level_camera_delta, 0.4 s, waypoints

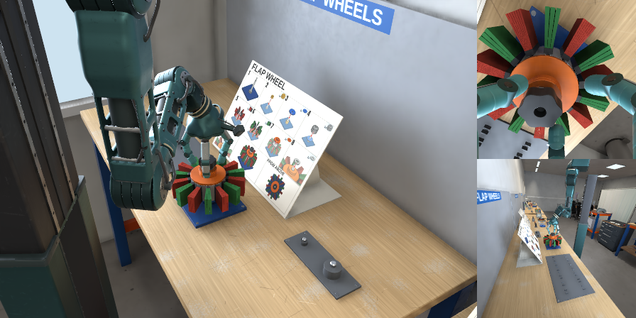R -80 624 896, 0 100 -1, -85 -1 -53, 64, tips 0 -41 153, 35 20 152, -35 20 153. Base. Camera 765, 0 56 83, 100 0 0

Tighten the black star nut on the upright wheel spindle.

R499500518500500500501t500501500i500500500m499500499 B500500500
